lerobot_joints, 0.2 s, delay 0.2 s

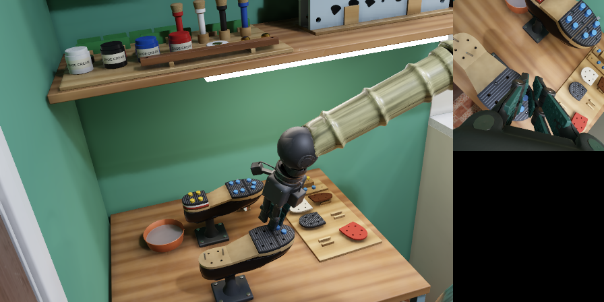R joints 145 11 65 113 -61 -53 61, 569 188 173, 32 17 -93, 47 -88 0, 11. Torso joints 401. Base. Camera -200 464 792, 86 -20 -46, -28 -96 -10
{"j1.pos": 144.7, "j2.pos": 10.7, "j3.pos": 65.0, "j4.pos": 113.3, "j5.pos": -60.8, "j6.pos": -53.4, "j7.pos": 61.3, "grip.pos": 10, "t1.pos": 400.8, "forward.pos": 0.0, "left.pos": 0.0, "turn_left.pos": 0.0}

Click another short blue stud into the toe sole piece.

{"j1.pos": 144.8, "j2.pos": 10.9, "j3.pos": 65.1, "j4.pos": 113.2, "j5.pos": -60.9, "j6.pos": -53.2, "j7.pos": 61.3, "grip.pos": 23, "t1.pos": 401.2, "forward.pos": 0.2, "left.pos": 0.0, "turn_left.pos": 0.0}
